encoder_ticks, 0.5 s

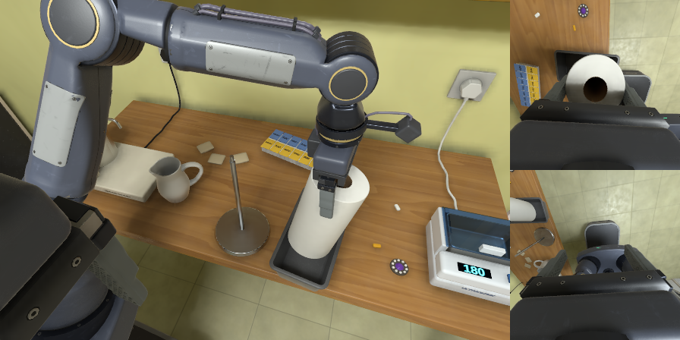R joints -57 37 -9 43 -8 115 46, 370 75 485, 0 0 -100, 0 -100 0, 110. L joints 39 21 25 75 -27 76 -17, 476 449 268, 9 0 -100, -7 -100 0, 91. Torso joints 477. Camera 484 99 675, -28 62 -73, 93 36 -5
1403,2474,1948,2541,1952,3353,2577,110,2488,2284,2328,2901,1744,2915,1851,91,477

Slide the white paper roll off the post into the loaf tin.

1403,2474,1948,2541,1952,3353,2577,110,2500,2306,2314,2953,1735,2840,1859,88,477
